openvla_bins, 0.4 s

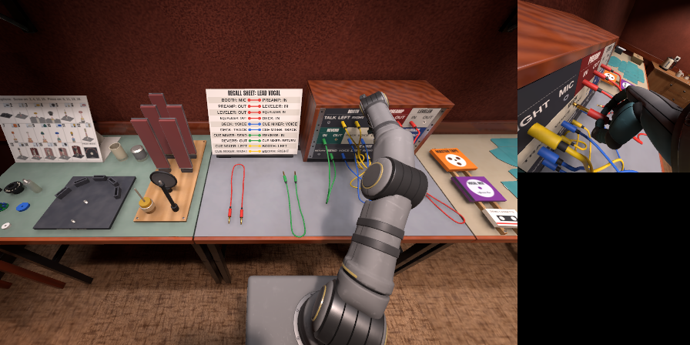R 448 -147 780, 1 32 95, 100 2 -2, 2, tips 15 28 90, 15 47 92, 5 38 53. Base. Head 0 49. Camera 709, 0 -66 -75

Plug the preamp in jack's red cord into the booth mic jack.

128 127 129 128 128 128 1 128 128 128 128 128 128 128 128 128 128 128 128 128 128
